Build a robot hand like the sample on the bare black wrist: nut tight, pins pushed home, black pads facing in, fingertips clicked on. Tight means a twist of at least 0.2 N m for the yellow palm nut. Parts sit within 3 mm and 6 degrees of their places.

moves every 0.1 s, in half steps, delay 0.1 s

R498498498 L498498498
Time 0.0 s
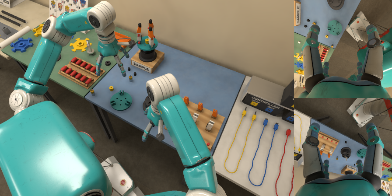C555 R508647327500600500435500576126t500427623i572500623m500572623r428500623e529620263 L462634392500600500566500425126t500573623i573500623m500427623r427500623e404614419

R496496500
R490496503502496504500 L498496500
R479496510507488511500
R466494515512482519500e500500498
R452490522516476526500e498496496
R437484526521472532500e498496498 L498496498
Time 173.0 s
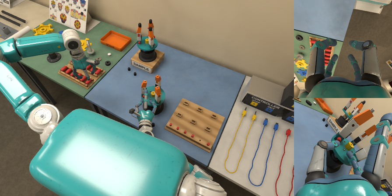C555 R494699385502515599600500498028t500481623i594500611m500522623r406500610e551714296 L418674414500600501548501412044t500529623i529500623m500471623r471500623e355613379

R563460434425476481500i503500497m500498500e527466557
R577464435425476481500e520460562
R576474445435478484500e540448560
R570484458449484487500e593416559
R573488467455488488500e622394546
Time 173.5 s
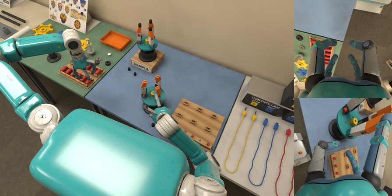C555 R511691367491573568597491523024t500481623i594500611m500519623r404500609e561705309 L418674414500600501548501412044t500529623i529500623m500471623r471500623e355613379

R588494466455490488500e625390514
R600500461453488487500e624392480
R606510460455488490500e619392451
R606520462459490492500e607394432
R602530460465492493500e584408422
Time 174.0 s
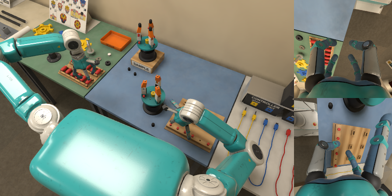C555 R536692356495595531592493538024t500481623i594500611m500519623r404500609e594676309 L418674414500600501548501412044t500529623i529500623m500471623r471500623e355613379

R598538459473492493500e558440417
R593548457476494494500e540474415
R587554454480496496500
R574554457484496496500
R560550464490496497500
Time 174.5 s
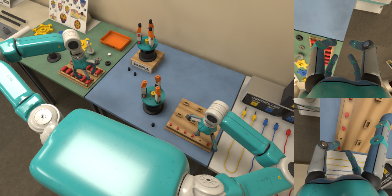C555 R562705344498600506589499545024t500481623i594500611m500519623r404500609e609662286 L418674414500600501548501412044t500529623i529500623m500471623r471500623e355613379

R538540476494498497500
R517530488
R504516496
R500504500
hold
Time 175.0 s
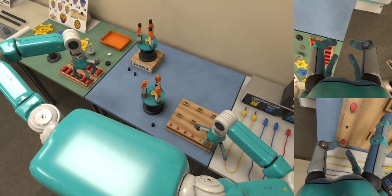C555 R572715338500600500588500547024t500481623i594500611m500519623r404500609e611663277 L418674414500600501548501412044t500529623i529500623m500471623r471500623e355613379

hold
hold
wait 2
R498508498
R496522498
R496524500
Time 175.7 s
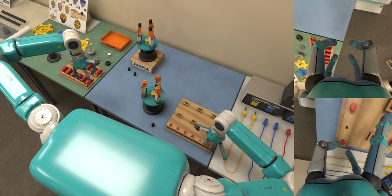C555 R571716338500600500588500547024t500481623i594500611m500519623r404500609e610664277 L418674414500600501548501412044t500529623i529500623m500471623r471500623e355613379

R498518500t500504500m500496500
R500510500m500495500
R500504498t500504500m500495500
Rt500504500m500495500
Rt500504500m500495500
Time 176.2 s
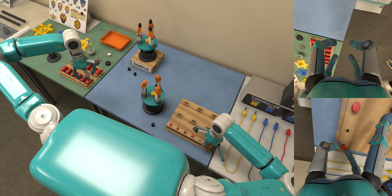C555 R571721338500600500588500547016t500485623i594500611m500515623r404500609e610667277 L418674414500600501548501412044t500529623i529500623m500471623r471500623e355613379

Rt500504500m500494500
Rt500505500m500494499
Rt500502499i502500498m500496498
Rt500505497i501500499m500491495r502500502
Rt500508495i498500501m500486492r505500504
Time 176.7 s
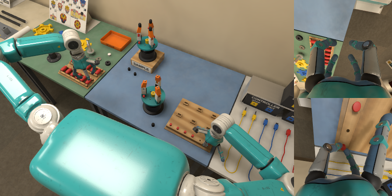C555 R571721338500600500588500547009t500489624i594500611m500511624r404500609e610667276 L418674414500600501548501412044t500529623i529500623m500471623r471500623e355613379

Rt500509495i496500503m500487492
R500494500t500509495i495500504m500486492r505500504
R500486500i497500502r505500504
R500476498i498500501m500487493r505500504
R500468498t500509495r506500504
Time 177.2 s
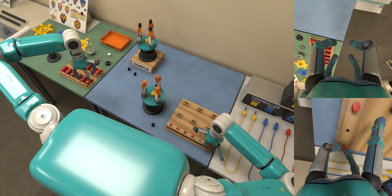C555 R571720338500600500588500547007t500489623i587500616m500510623r410500614e610666277 L418674414500600501548501412044t500529623i529500623m500471623r471500623e355613379

R498466500i497500502r506500504
R494468501i495500503r506500504
R488470503502502500500r506500503
R469470513508504505500
R446468523515508507500
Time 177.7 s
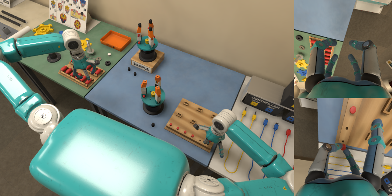C555 R570713338500600501589500546007t500489623i582500619m500510623r418500619e610663278 L418674414500600501548501412044t500529623i529500623m500471623r471500623e355613379

R425464531521510510500i498500501r503500501
R408458537525512512500r504500502
R400458539527514513500
R398460540529514513500
R396462540529514515500
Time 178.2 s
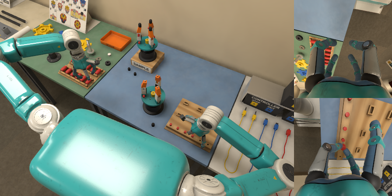C555 R552704347493598519592500538007t500489623i579500620m500510623r423500621e606669291 L418674414500600501548501412044t500529623i529500623m500471623r471500623e355613379

R396464540529514515500
R396468540531516515500
R396472542533518515500
R395476544540520520500
R399478549548524523500e421546545
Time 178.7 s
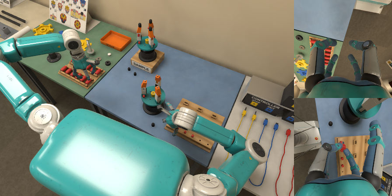C555 R520695361485586549597504523007t500489623i579500621m500510623r425500622e590678312 L418674414500600501548501412044t500529623i529500623m500471623r471500623e355613379

R409482552556528527500e423554525
R420484555563532530500e425562505
R437488552567534531500e429568485
R449490549567534531500e429572467
R462492541561530530500e418590436
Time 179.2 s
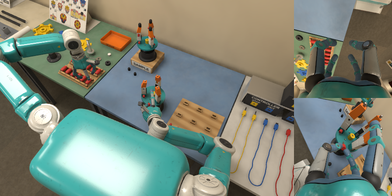C555 R497690376488543589598522503007t500489623i579500621m500510623r425500622e569694318 L418674414500600501548501412044t500529623i529500623m500471623r471500623e355613379

R475492534554526525500e395606400
R487496529539520516500e399586400
R496498524524512506500e422548428
R500500516512506503500e457522462
hold
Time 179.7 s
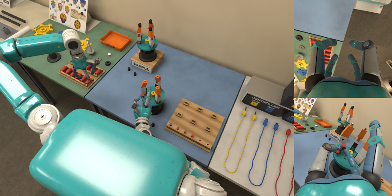C555 R490687386503502600592540497007t500489623i579500621m500510623r425500622e545715298 L418674414500600501548501412044t500529623i529500623m500471623r471500623e355613379

hold
hold
hold
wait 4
R496498502502502500500
R496498504502504498500e481504492
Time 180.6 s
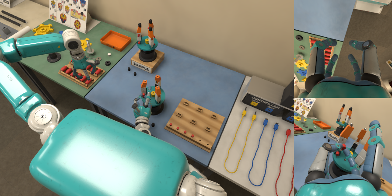C555 R490688387504500600591541497007t500489623i579500621m500510623r425500622e543716296 L418674414500600501548501412044t500529623i529500623m500471623r471500623e355613379

R497496508e477506490
R499496512e481504492
R501498514e484502494
R501498514e486502497
hold
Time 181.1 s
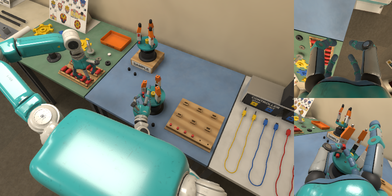C555 R490688390506499600591540495007t500489623i579500621m500510623r425500622e538716295 L418674414500600501548501412044t500529623i529500623m500471623r471500623e355613379

hold
hold
hold
R500496500
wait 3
R500496504e492500497
R499496510e484502494
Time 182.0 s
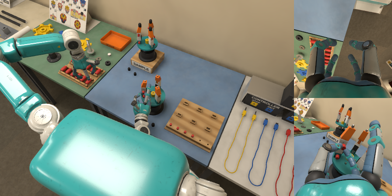C555 R490688391505499600591540495007t500489623i579500621m500510623r425500622e537717295 L418674414500600501548501412044t500529623i529500623m500471623r471500623e355613379

R501496514e482500496
R500496516e484500498
R500498516e484500498
R501498512e484500498
R499496508
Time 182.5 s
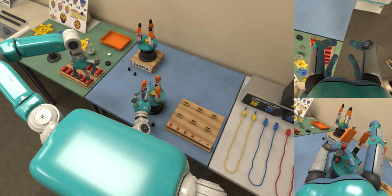C555 R490688395505499600591540495007t500489623i579500621m500510623r425500622e533717294 L418674414500600501548501412044t500529623i529500623m500471623r471500623e355613379

hold
hold
R500498502t500507496i499500500m500490495e492502495
R500498500t500502499m500497499e487504491
Rt500499500i501500500m500501500
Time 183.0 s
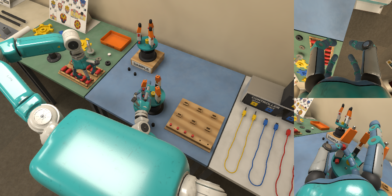C555 R490688395505499600591540495007t500490622i579500621m500510623r425500622e531717293 L418674414500600501548501412044t500529623i529500623m500471623r471500623e355613379

Rt500498500i501500500m500502500
Rt500497500m500503500
R500494496t500496500m500504500
R500492482t500494500i508500495m500507500r490500495e488506477
R501494466498496498500t500496500i512500492r486500492e482510456
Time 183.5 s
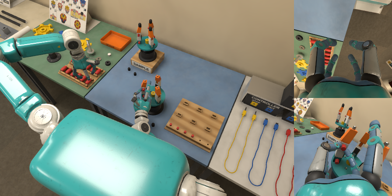C555 R490688395505499600591540495014t500486623i579500621m500513623r425500622e530717292 L418674414500600501548501412044t500529623i529500623m500471623r471500623e355614379

R511494453494482481500i512500492m500504500r485500491e534512463
R521494446487464463500i510500492r487500491e611502493
R535496445482450452500i507500494r491500493e672476524
R543498446481444446500t500499500e703440543
R551500447479442442500e708400550
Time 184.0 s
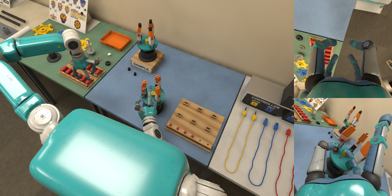C555 R494688383483509598597519515023t500482623i592500612m500519623r406500611e549717288 L418674414500600501548501412044t500529623i529500623m500471623r471500623e355613379

R557502451479440442500r498500498e698362547
R562506458479440442500e679328535
R568510460479442442500e646302524
R570512464477444442500e609294514
R571516469477444442500e571304509
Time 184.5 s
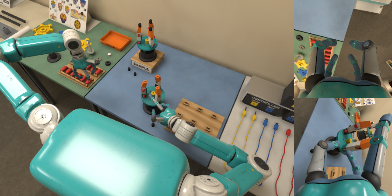C555 R509691370449546573573478565024t500481623i593500611m500519623r406500610e599679297 L418674414500600501548501412044t500529623i529500623m500471623r471500623e355613379

R571518473477444444500r497500497e537330510
R571522477477444444500e513374513
R566526478479442444500
R562532478479442442500
R558540477477442442500r498500498
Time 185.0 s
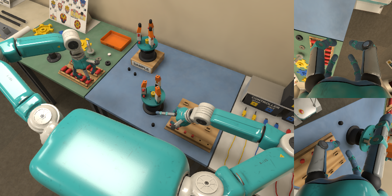C555 R528699361457584533514470594024t500481623i593500611m500519623r406500610e608640301 L418674414500600501548501412044t500529623i529500623m500471623r471500623e355613379

R552544479477444444500
R544542482481448448500
R536540485486456456500
R523536490491474473500r497500497
R511528495495488487500
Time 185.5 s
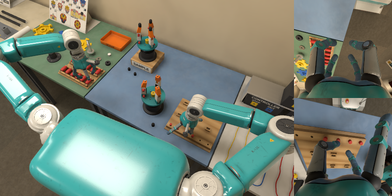C555 R543711355494600502458496591024t500481623i593500611m500519623r406500611e601636313 L418674414500600501548501412044t500529623i529500623m500471623r471500623e355613379

R502516498
R500502498500500498500
hold
R498496500
hold
